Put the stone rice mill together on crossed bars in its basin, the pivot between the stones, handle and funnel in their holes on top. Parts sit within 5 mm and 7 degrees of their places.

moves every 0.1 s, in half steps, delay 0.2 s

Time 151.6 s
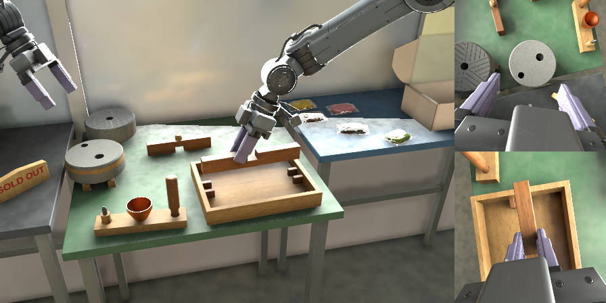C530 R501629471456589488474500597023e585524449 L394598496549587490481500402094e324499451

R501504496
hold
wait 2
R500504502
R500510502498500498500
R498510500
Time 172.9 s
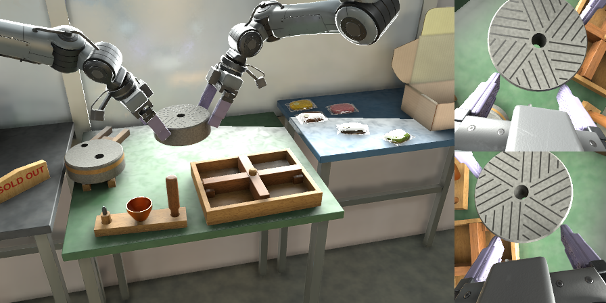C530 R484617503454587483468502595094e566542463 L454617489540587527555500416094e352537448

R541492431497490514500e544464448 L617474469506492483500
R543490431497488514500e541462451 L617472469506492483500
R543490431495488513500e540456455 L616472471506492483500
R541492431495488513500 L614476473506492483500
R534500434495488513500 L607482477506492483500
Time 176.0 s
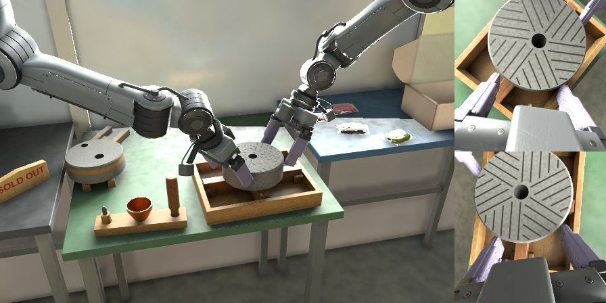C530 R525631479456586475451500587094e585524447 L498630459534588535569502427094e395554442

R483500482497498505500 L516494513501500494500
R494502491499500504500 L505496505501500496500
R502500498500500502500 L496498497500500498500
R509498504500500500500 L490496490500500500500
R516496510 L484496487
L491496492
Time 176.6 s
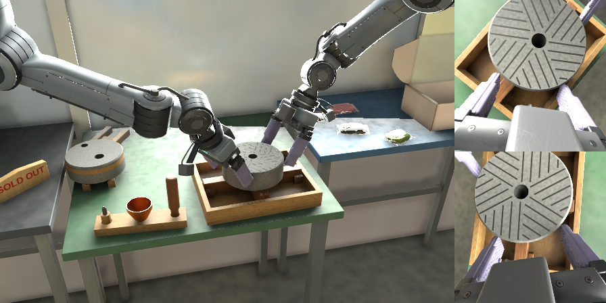C530 R525631479456586475451500587094e585524447 L498630459533588534569502428094e395554442

R504496503 L496498497
hold
hold
R504492503 L498492500
R505480503 L495482497500500500492
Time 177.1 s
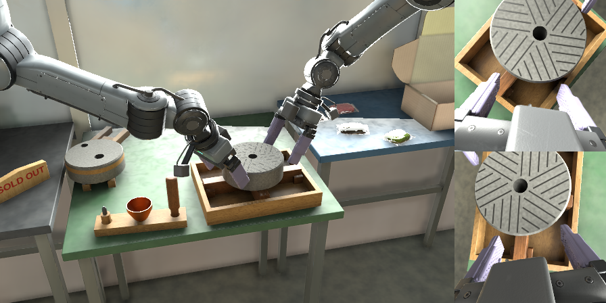C530 R528630480456586475451500587094e586523448 L496630457533588534569502427094e393554442

R501466506 L488470491e482494517
R492458511 L477460485500502500483
R470454514500498500500e503496505 L459456483500506500500
R447456520500496500500 L439456477500508500474
R420468522500496500500 L421464476500510500500
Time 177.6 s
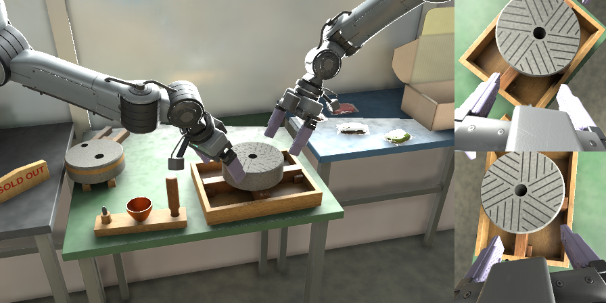C530 R528625481456586476451500587094e589519449 L494625455534588534569502427094e389553445

R403478523500494498500 L411472475500514500491
R393486523500494498500 L404480472498516500500
R391490524500494500500e445558548 L400488469498514500491e394464460
R391492522500494500500e448546565 L402494470500514500500e392460429
R394492521500494498500e447536577 L402500470500514500490e396448431
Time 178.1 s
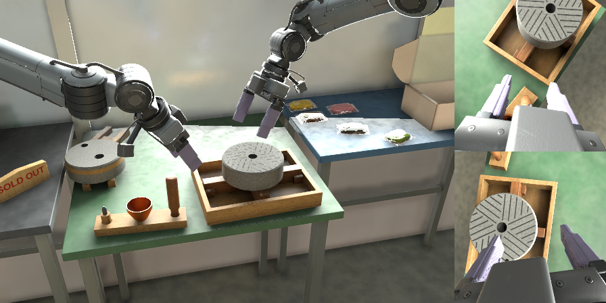C530 R506616488458587474448500585094e581529455 L471614448538588530560502420059e367546449

R395490525500494498500e443532580 L403506474500514500500e404438439
R394490527502494500500e436528581 L403512474498516500500e415432446
R395492523502496500500e429524577 L408522473498516500500e430434465
R393492523500496498500e421520578 L412532474500514500500
R393490525500494498500e412512578 L423538478500512500500e461454471
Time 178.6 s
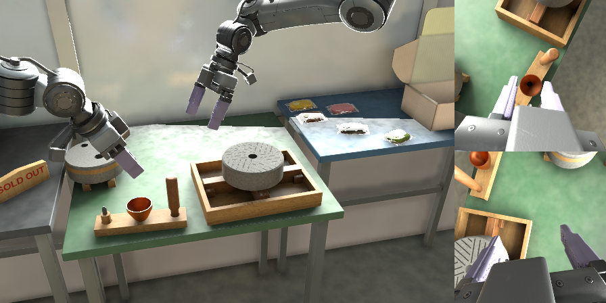C530 R476614494460588472443500582094e565540476 L444615440541588523548501412040e340531431

R395490525500494500500e410506571 L437536481498510500500e473466472
R396492521500494500500e404504558 L456528485498508500500
R396492521502494498500e402496559 L475518493
R406492521502496498500e410490551 L488508498500502500500
R422492521500496500500
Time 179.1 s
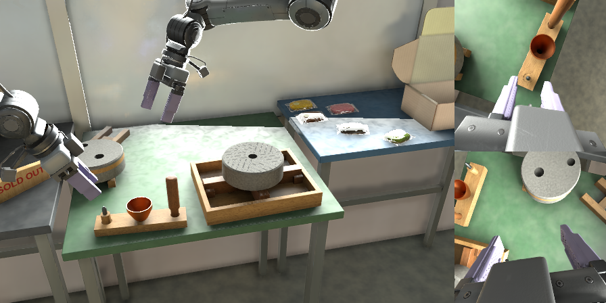C530 R447611501463588471439500579094e541543495 L425624435544588518538500407040e330519425

R447494511
R466496507
R485500503502500498500
R496500501
R500500500500500500500 L500500500
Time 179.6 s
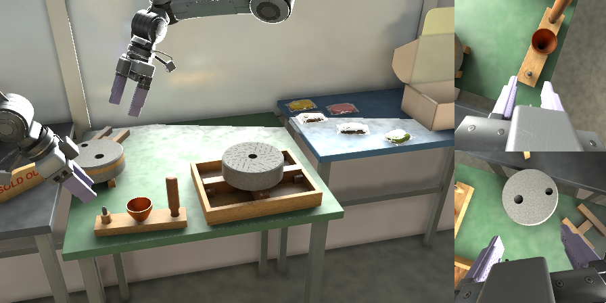C530 R428610505464588470436500577094e522541504 L423625434544588518537500407040e330519425

hold
L500502500
L505510503
L513518505
L523532509
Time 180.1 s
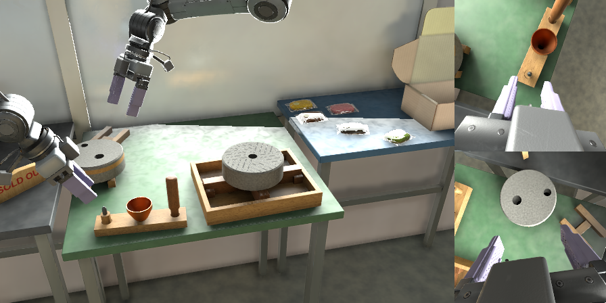C530 R427610505465589471436500577094e521541504 L424625434544588518537500407040e330519425

L527544510
L525544509
L519538506500500500460
L509526504
L504514501
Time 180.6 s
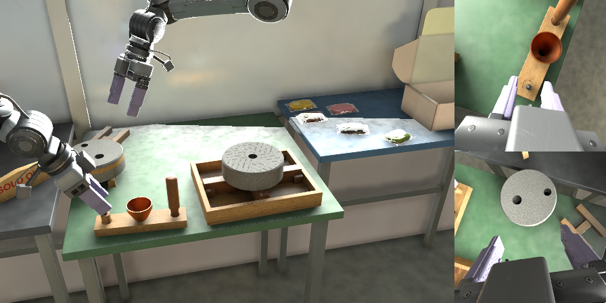C530 R427610505465589471436500577094e521541504 L430635437544588518537500407040e336527428

hold
hold
hold
hold
hold
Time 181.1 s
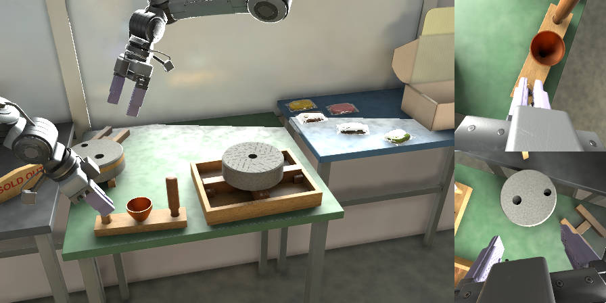C530 R427610505465589471436500577094e521541504 L431638437544588518537500407009e339530429

hold
L500494500
L500484500
L500470502
L504458503
L513448505e485482503
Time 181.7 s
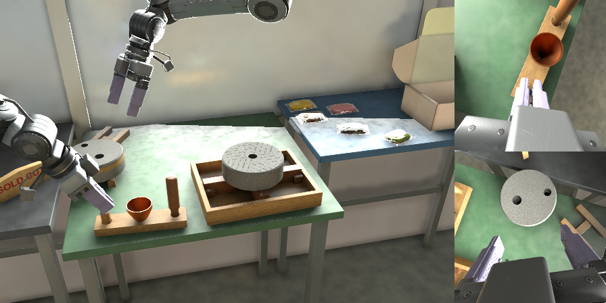C530 R427610505465589471436500577094e521541504 L431635437544588518537500407008e338529429

L527440510500502500500e490488510
L545434520
L558432526500502500500
L572432529
L577434532500504500500
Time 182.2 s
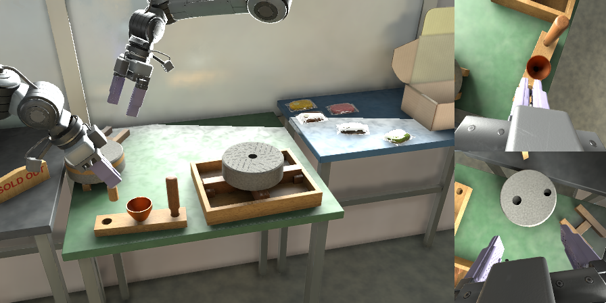C530 R427610505464589471436500577094e521541504 L438619440544588517536500407008e335526430

L583444535e543536548
L586458536500502500500e557542553
L592472538500504498500
L596486540
L598496541500502500500
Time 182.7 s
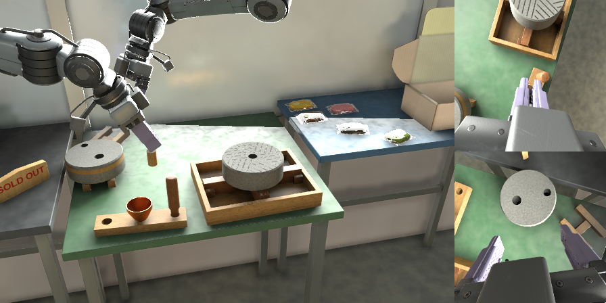C530 R427610505465589471436500577094e521541504 L460604449545588516534500406008e346534440

L602500541500502500500
L600504541498504500500e603544517
L598508541e603534517
L595518542500502500500
L592526538500502500500
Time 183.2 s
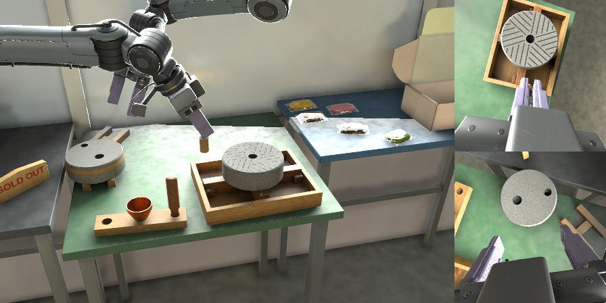C530 R427610505465589470436500577094e521541504 L488604461545588514531500405008e371548447

L583530534500504500500
L568528528
L547520520
L528512512
L513506505
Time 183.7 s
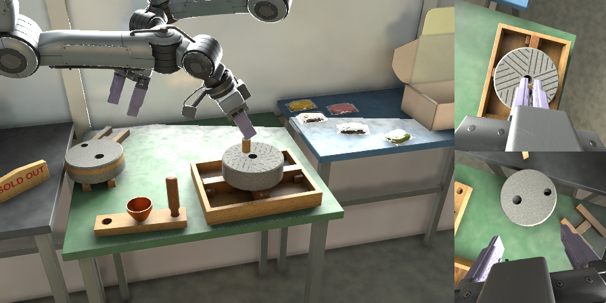C530 R427610505465589471436500577094e521541504 L510611470545588513529499404008e396552452

hold
hold
hold
L498504502
L498510502
L498512500
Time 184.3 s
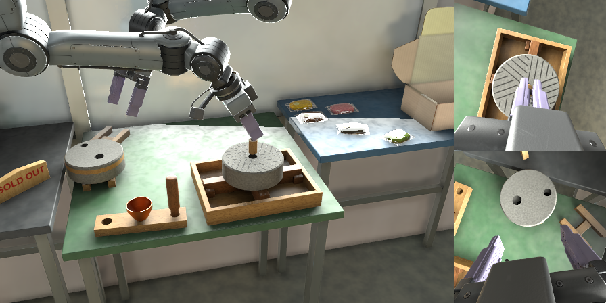C530 R427610505465589471436500577094e521541504 L513612471546588513529500404008e400551453

L500512500
L500514500
L498514500
L496514499500500502500
L494518499
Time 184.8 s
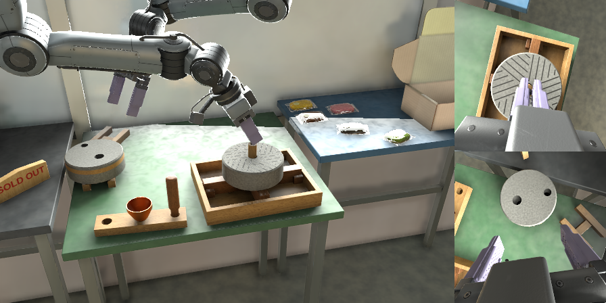C530 R427610505465589471436500577094e521541504 L513615471546588513529499404008e400551453

hold
hold
hold
L494514499
L494518499
L494522499
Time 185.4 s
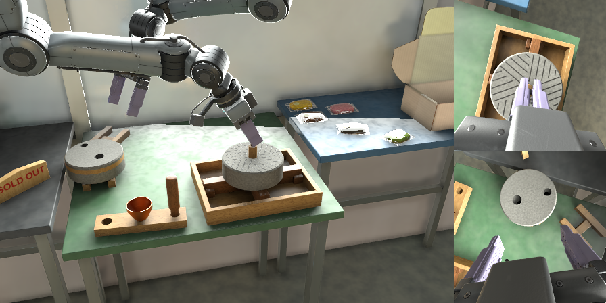C530 R427610505465589471436500577094e521541504 L513616471546588513529499404008e400551453

L494524499
L494526499
L494528499
L494528499
L494528499
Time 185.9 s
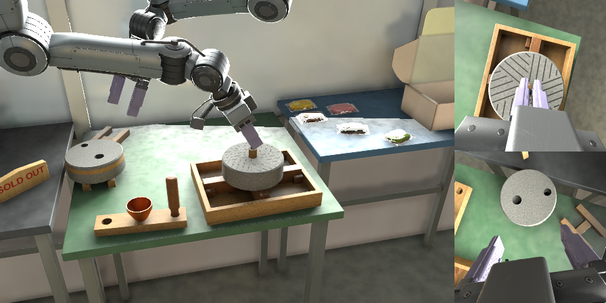C530 R427610505465589471436500577094e521541504 L513619471546588513529499404008e400551453

L494526499e504496509
L494526499e504496509
L494526499e505500503
L494528499e506500499
L492526498e506500499
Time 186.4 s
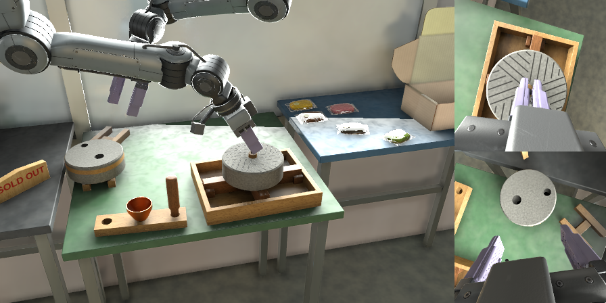C530 R427610505465589471436500577094e521541504 L513622471546588513529499404008e401551454

L490526498499500504500e504500499
L490528498e504502499
L488526498501500506500
hold
hold
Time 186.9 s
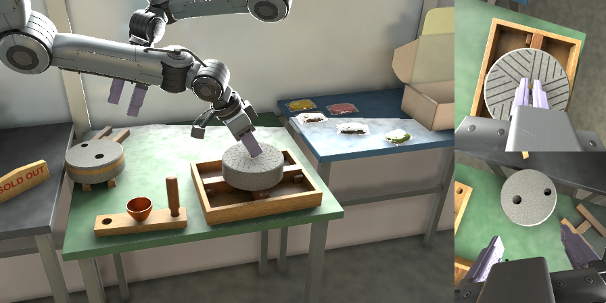C530 R427610505465589471436500577094e521541504 L513624471546588513529500404008e402551454

L494512499500500502521
L498502500
L498500500500500500500
hold
hold
L500500500
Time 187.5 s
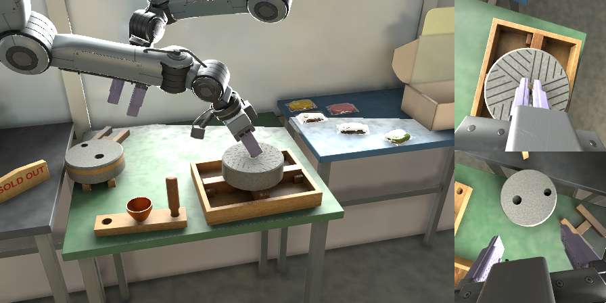C530 R427610505465589471436500577094e521541504 L513624471546588514529500404011e402551454

hold
hold
hold
R500514498500504500500 L496492499
R503532495500508500500 L490482498
R506548491500510502500 L479470494
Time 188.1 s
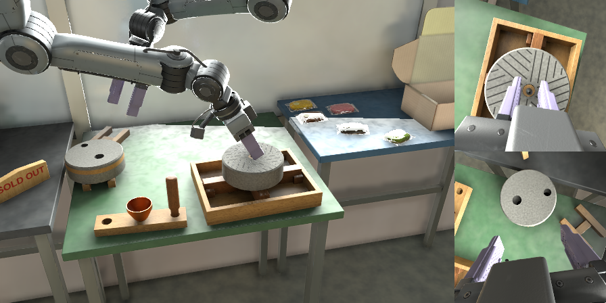C530 R427610505464589471436500577094e521541504 L512624471546588514529500404029e401551454

R504554491500514502500 L468462489500498500507
R504548493500512502500 L448462485500494500500
R503536496500510500500 L428470481500492502516
R502520498500506500500 L409482477500490502500
L399492475500488500518e400478490
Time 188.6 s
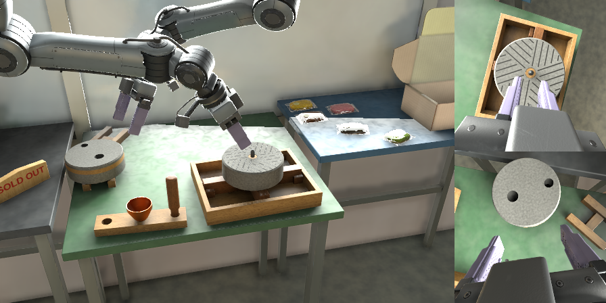C530 R428622503461588474445500583094e524544499 L503615468545588515532500405030e392551452

L393498476500486500500
L392500480500486500509
L391500484500486500500
L390500489500486500509e406454479
L390500498500486500500e411448475
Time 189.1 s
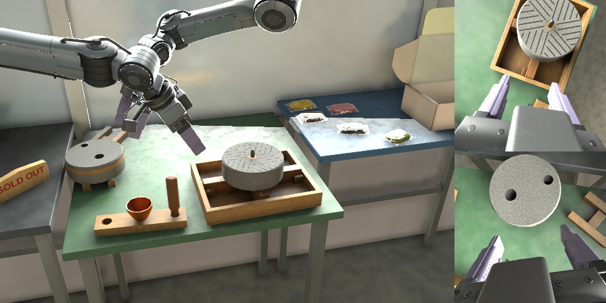C530 R429624503460588475446500584094e525545497 L474613462543588520543500410064e365545448

L389502504500486500509e417444468
L389502504500486500500e422440461
L389502504500486500512e427436458
L391502504500486500500e435434458
L392506508500486500500e443434460
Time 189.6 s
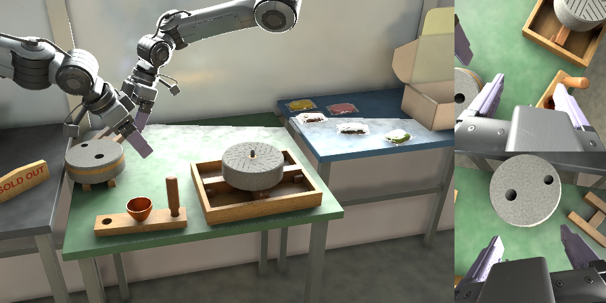C530 R429624503460588475446500584094e525545497 L443613462540588526555500416089e341530439

L393512515500486500500e454438464
L396520521500486500500e463446470
L398528528500486500500e473456480
L401534533500486500500
L412534533500488500500
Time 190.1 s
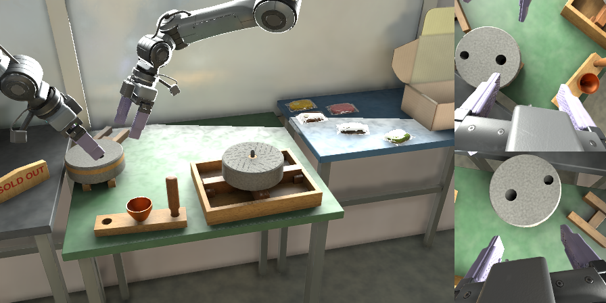C530 R429624503460588475446500584094e525545497 L414616466536588531565500424094e326513429

L426530530500490502500
L449522520500492502500
L467512512
L483506505500498500500
hold
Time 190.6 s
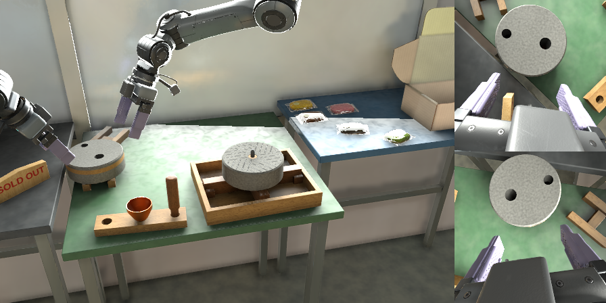C530 R429624503460588475446500584094e525545497 L394623473532588534572500431094e323507427

hold
hold
hold
R496508497 L504510503
R493520496 L507520506
R489532494 L511532508
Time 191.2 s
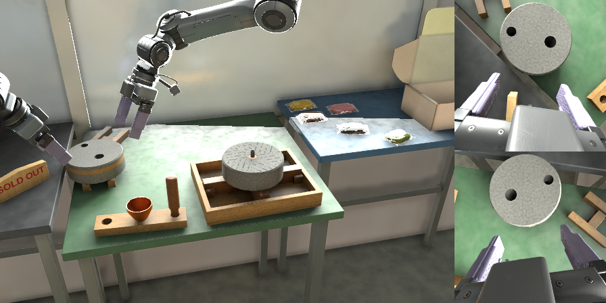C530 R429624503460588475446500584094e525545497 L393624474532588534573500431094e323507427

R488540491 L512540511
R488542491 L510542510
R489538494 L509538508
R489526494 L509526508
R489516492 L510516510e511514517
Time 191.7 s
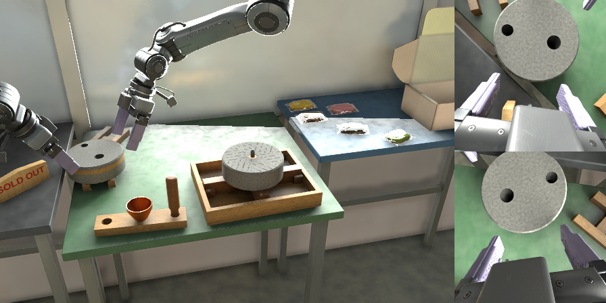C530 R426633501460588475446500584094e520546496 L395633476532588534573500431094e327514430

R486506489500500502500 L514506513502500498500e507508516
R483500484497498504500 L517498518505500497500
R475494481495498505500 L524492521506500493500
R469492473494496509500 L533490529508502491500
R464492468 L538488534508502489500
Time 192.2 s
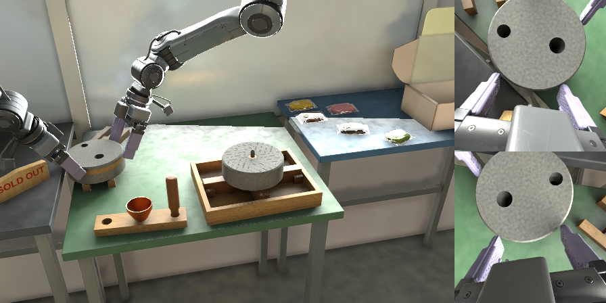C530 R423637500460588474446500584094e516546495 L397637478532588535573500432094e329517433

R460490465494496509500 L539486539
R461490463 L541486539508502489500
hold
hold
R458484465 L541482541
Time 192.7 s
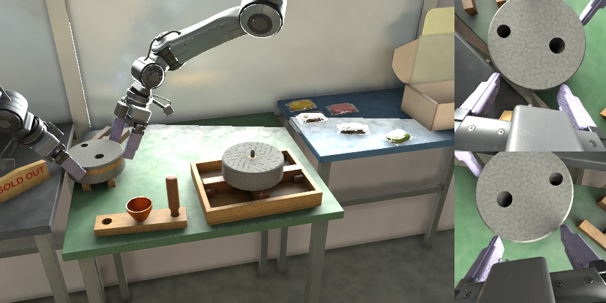C530 R423637500460588474446500584094e516546495 L397637478532588535573500432094e329517433

R456478464491496512500 L542474541511502486500
R456466464491496514500 L542464543
R458456467 L544454544
R462446468493498515500 L548446547513504486500
R472442468493502515500 L556442544515508485500
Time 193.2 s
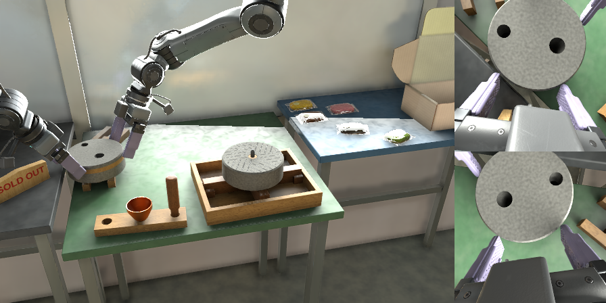C530 R424635499461588474446501584094e517547495 L397635477532588534573500431094e329517433

R485436462492506517500 L565434540513512484500
R494430458490510516500 L572428535511514486500
R505426458493512515500 L581422533511518486500
R511422457493516515500 L587418532511520484500
R521420457493520515500 L594416528511524484500e501494527
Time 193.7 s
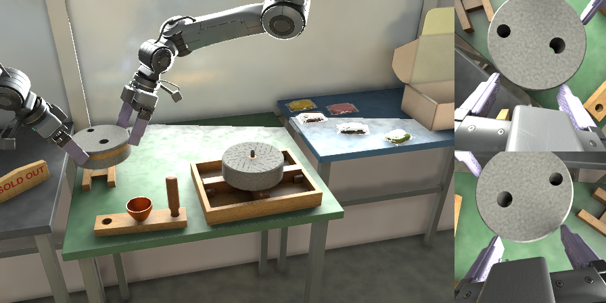C530 R431624497458588478454501589094e528547493 L403624478535589531567500426094e326512432

R527420457492522517500 L599416525511524484500
R531424459494522517500 L604420522510526484500
R533428460495522515500 L607426518508526483500
R535436460495522515500 L610434513508526483500
R537446461495522515500 L613442509505526485500
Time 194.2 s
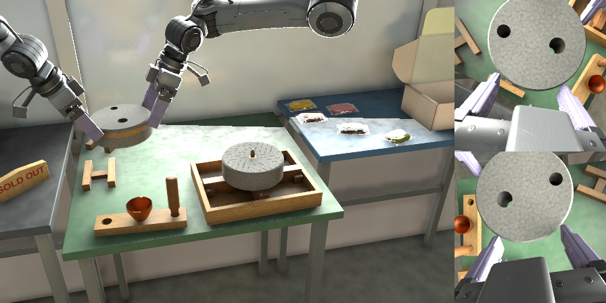C530 R449608490454588487473501596094e552544484 L417608478541588523550500413094e325509437

R543454462497524516500 L617452506505526485500e538532565
R546462467497524516500 L624460505506526483500e547536569
R548470467497524516500 L626468502504526482500e555542569
R549474469498524518500 L629472500504526482500e565544569
R549478471501524516500 L631476497503524484500
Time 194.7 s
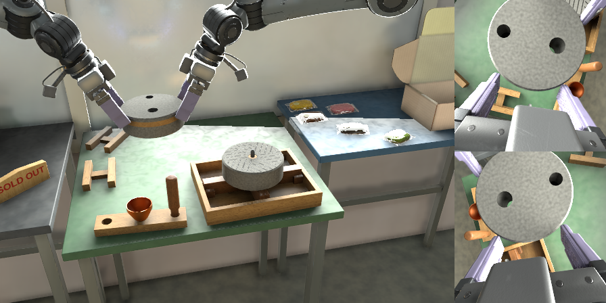C530 R471600482453588497495501600094e577531472 L437601477545589513529499404094e332514452

R550478474501524516500 L634476495501524484500
R548478475501524516500 L632476493500526482500
R547478479503524517500 L633474491500526482500
R545482481503524517500 L633476489499524484500e593528552
R544488485505524515500 L631480486499524484500e597524547
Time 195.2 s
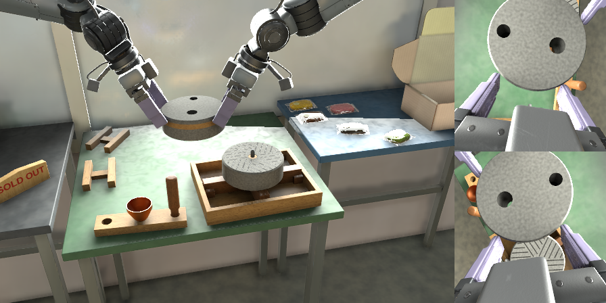C530 R495600474453588508518501598094e596506464 L461601476546589502507499400094e351524471

R539494490505524515500 L630486486500524482500e593522536
R532500492505524515500 L624492483498524481500
R521504496505522515500 L612496480495522483500
R512506502507520516500 L602496480495520483500
R498506508507516516500 L590496480495516483500
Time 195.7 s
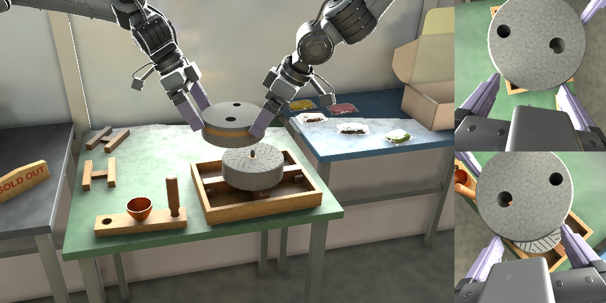C530 R517603466457588518539501592094e602490465 L484604475546589493485500401094e375528483

R489504514509512516500 L580496480495514483500
R478500518509510516500 L568492479495510483500
R471496521 L559486480495508483500
R465490523507504514500 L552480478
hold
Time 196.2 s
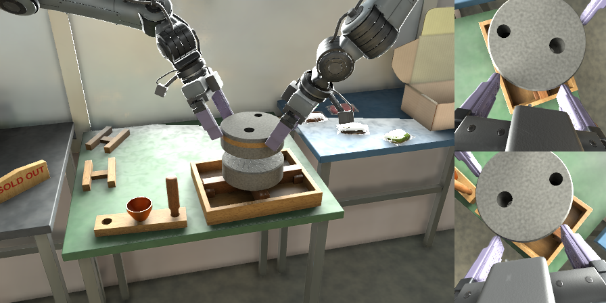C530 R525609462458588522548501587094e602491462 L494609475545589488475499403094e389530485

hold
R459484528 L545478481494502480500
R459488530509502514500 L545482481
R459492528 L545486481
R460496526 L547488479495504483500
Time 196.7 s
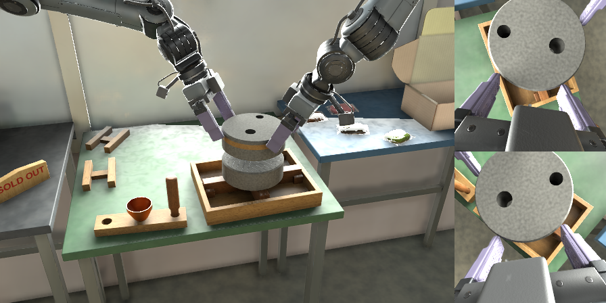C530 R526610462459589522549501587094e602491462 L494610475546588488474500403094e390531485

R460498526 L547490479
R459498528 L548490477
R459498528 L546490477
R459498528 L548490477
R459498528 L548490477
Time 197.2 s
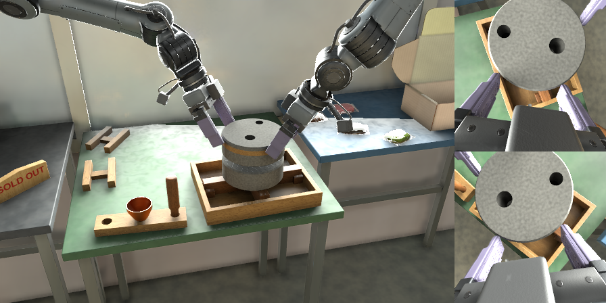C530 R526614462460589523549500587094e601494459 L494614475546588488474500403094e390532484

R459498528 L548490477
R460496526509502514500 L546490477
R462492527 L544488476495504485500
R462492525508502512500 L542488476495504487500
hold
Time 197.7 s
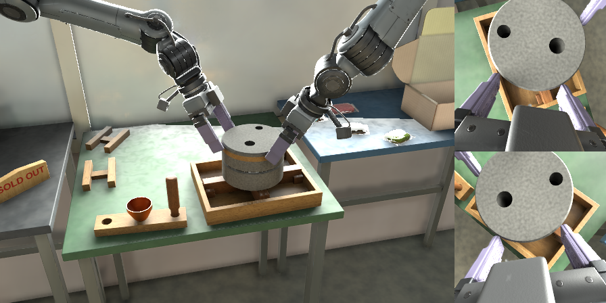C530 R525617462460589523549500587094e600497457 L494618476546588488474500403094e390533483

hold
R471494521506500509500 L532490482496502491500
R481496514505500507500 L521494488499502494500
R491496506504500503500 L507496493499502496500
R502498502502500500500 L496500499500500498500e495494503
